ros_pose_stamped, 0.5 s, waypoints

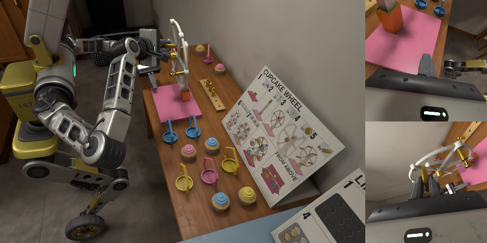R 453 -113 357, 71 61 -34, -14 -35 -92, 14. L 426 81 52, 9 -82 -56, -99 -11 0, 0. Base. Camera 274 -897 768, 21 69 -70, 96 -29 0
right_pose: {position: {x: 0.4529, y: -0.1125, z: 0.3571}, orientation: {x: -0.772, y: 0.275, z: -0.283, w: 0.498}}
right_gripper: {position: 0.0144}
left_pose: {position: {x: 0.4265, y: 0.0812, z: 0.0521}, orientation: {x: 0.659, y: -0.588, z: 0.351, w: 0.313}}
left_gripper: {position: 0.0000}
base: {forward: 0.0000, left: 0.0000, turn_left: 0.000}

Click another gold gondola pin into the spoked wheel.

right_pose: {position: {x: 0.4441, y: -0.0723, z: 0.3671}, orientation: {x: -0.782, y: 0.201, z: -0.311, w: 0.501}}
right_gripper: {position: 0.0001}
left_pose: {position: {x: 0.4275, y: 0.0807, z: 0.0515}, orientation: {x: 0.659, y: -0.588, z: 0.351, w: 0.313}}
left_gripper: {position: 0.0004}
base: {forward: 0.0000, left: 0.0001, turn_left: 0.000}
